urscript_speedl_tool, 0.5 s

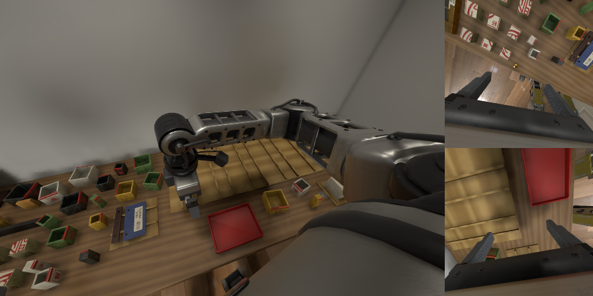R -84 392 217, 1 100 0, 31 0 -95, 110. L -401 332 -20, 0 100 0, 86 0 52, 110. Base. Head -31 45. Camera 486, 0 71 71, 100 0 0

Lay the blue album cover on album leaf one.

speedl(in_tool([-0.240, -0.023, 0.007, 0.00, 0.00, 0.00]), a=5) # right
rq_move(0) # right
speedl(in_tool([0.000, 0.000, 0.000, 0.00, 0.00, 0.00]), a=5) # left
rq_move(0) # left
set_base([0.000, 0.000, 0.000])
set_head([0.00, 0.00])
